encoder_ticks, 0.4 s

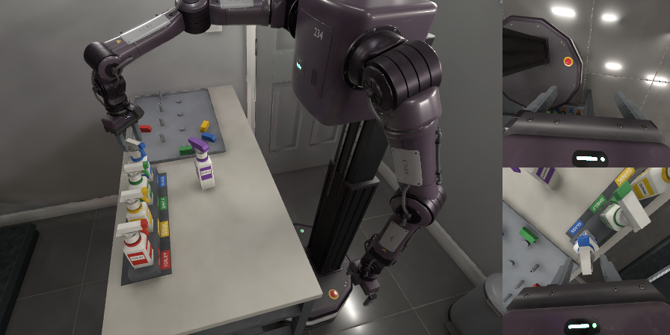R joints 91 17 -113 46 -74 16 162, 634 -207 1054, 0 0 -100, 66 75 0, 52. L joints -22 20 -58 33 8 -5 59, -59 281 568, -1 0 -100, 0 100 0, 110. Torso joints 904. Base. Camera 453 595 1625, -20 -70 -69, -96 28 0
3089,2239,760,2569,1206,2235,3894,52,1800,2279,1384,2428,2138,1989,2724,110,904,0,0,2048

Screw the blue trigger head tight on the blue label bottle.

3133,2245,720,2602,1209,2276,3646,52,1800,2278,1384,2428,2138,1989,2724,110,904,0,0,2048
